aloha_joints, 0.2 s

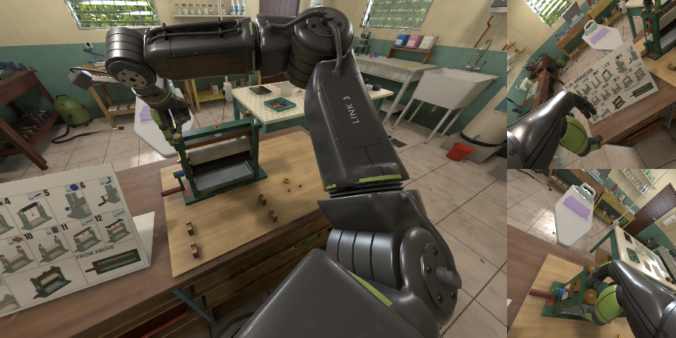R joints 129 27 -114 92 87 -86 90, 549 -156 277, -1 0 -100, 85 -53 -1, 37, tips 15 18 124, 24 70 126, 6 71 125, -10 41 64, -22 39 59. L joints 132 82 -84 119 103 -94 26, 353 332 339, 0 -1 -100, -97 26 0, 40, tips 14 -20 124, 24 -74 126, 7 -75 125, -10 -40 66, -22 -40 59. Torso joints 431. Base. Head -41 42. Camera 90 -52 527, 56 -49 -67, -65 -76 0
[2.298, 1.436, -1.467, 2.076, 1.806, -1.642, 0.459, 0.41, 0.014, -0.020, 0.124, 0.024, -0.074, 0.126, 0.007, -0.075, 0.125, -0.010, -0.040, 0.066, -0.022, -0.040, 0.059, 2.249, 0.477, -1.989, 1.601, 1.524, -1.493, 1.578, 0.38, 0.015, 0.018, 0.124, 0.024, 0.070, 0.126, 0.006, 0.071, 0.125, -0.010, 0.041, 0.064, -0.022, 0.039, 0.059, 0.431, 0.000, 0.000, 0.000, -0.712, 0.733]

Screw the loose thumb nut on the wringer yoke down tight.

[2.293, 1.428, -1.472, 2.070, 1.801, -1.637, 0.459, 0.42, 0.015, -0.019, 0.124, 0.024, -0.074, 0.126, 0.007, -0.075, 0.125, -0.010, -0.040, 0.065, -0.021, -0.040, 0.059, 2.213, 0.643, -1.923, 1.690, 1.503, -1.263, 1.130, 0.46, 0.010, 0.015, 0.124, 0.024, 0.067, 0.125, 0.006, 0.068, 0.125, -0.010, 0.041, 0.065, -0.021, 0.039, 0.059, 0.431, -0.001, 0.000, 0.000, -0.712, 0.733]
